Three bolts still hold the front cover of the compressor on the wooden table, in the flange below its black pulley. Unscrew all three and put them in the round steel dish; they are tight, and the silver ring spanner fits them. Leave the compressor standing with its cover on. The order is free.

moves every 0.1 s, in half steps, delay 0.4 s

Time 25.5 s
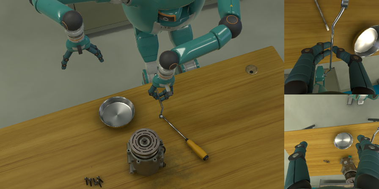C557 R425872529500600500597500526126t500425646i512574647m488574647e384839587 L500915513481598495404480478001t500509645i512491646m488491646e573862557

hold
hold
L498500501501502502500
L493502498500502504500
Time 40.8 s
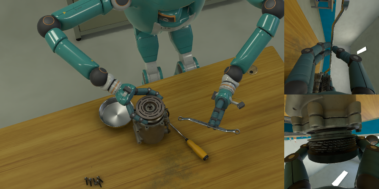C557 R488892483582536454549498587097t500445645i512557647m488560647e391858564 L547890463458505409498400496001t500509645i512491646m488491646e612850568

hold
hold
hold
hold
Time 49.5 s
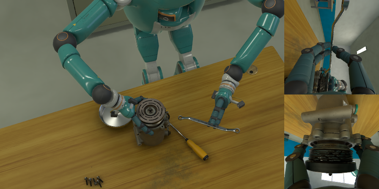C557 R485903481569572498495507600124t500428645i512574646m488563646e407864546 L547889464458505409498400496001t500509645i512491646m488491646e612850568

hold
Rm500477502
hold
R497504499502506499500
R497504499502510499500
R498504501504516500500
R498504501504520500500i500483504m500477502
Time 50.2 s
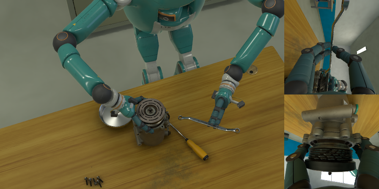C557 R485902481570572498494508600113t500435647i512568647m488561647e407864546 L547889464458505409498400496001t500509645i512491646m488491646e612850568

R498504501503522501500
R498504501504522500500
R499504503504520499500
R499504503504516499500
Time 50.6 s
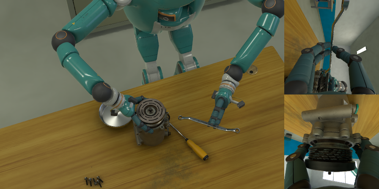C557 R486902481570572494500509600113t500435647i512568647m488561647e405863547 L547889464458505409498400496001t500509645i512491646m488491646e612850568

hold
R498504501504502500500
R498504501503498501500
hold
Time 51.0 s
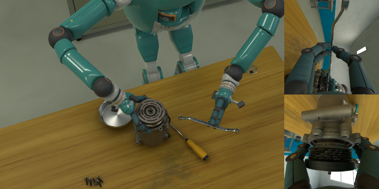C557 R486902481568571485513509599113t500434646i512567647m488561647e402861550 L547889464458505409498400496001t500509645i512491646m488491646e612850568

R498504501
R498504501504500499500
hold
hold
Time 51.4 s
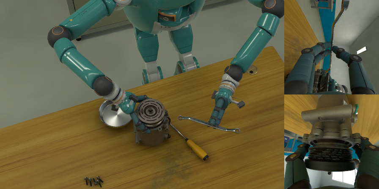C557 R486902481568572484514509599113t500434646i512567647m488561647e402861551 L547889464458505409498400496001t500509645i512491646m488491646e612850568

L484504491500504500500
Ri500485504 L465508481500508500500
L448512470500510500500
L443512466500510500500
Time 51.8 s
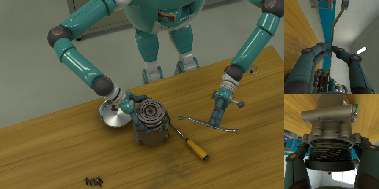C557 R486902481568571484515508599113t500434646i512567647m488561647e402861551 L547889464458505409498400496001t500509645i512491646m488491646e612850568

L449510472500510500500
L465508481500508500500e469522486
L483504489
hold
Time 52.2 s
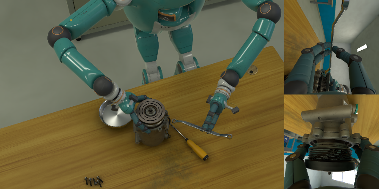C557 R486902481568571484515508599113t500434646i512567647m488561647e402861551 L538891459453505412498400496001t500509645i512491646m488491646e607855565

L498500501
hold
hold
L499506509498502501500
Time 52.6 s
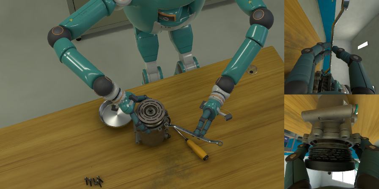C557 R486902481568571484515508599113t500434646i512567647m488561647e402861551 L532893455449505414497400496001t500509645i512491646m488491646e601860562

L498514518499506503500
L499516515
L498512507500502500500
L499512503
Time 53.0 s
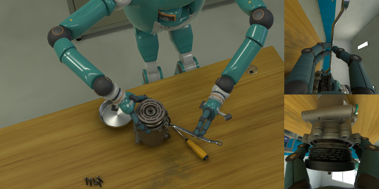C557 R486902481568571484515508599113t500434646i512567647m488561647e402861551 L532893456449504414497400496001t500509645i512491646m488491646e601860562

L498514501
hold
Ri500486504m500477502
hold
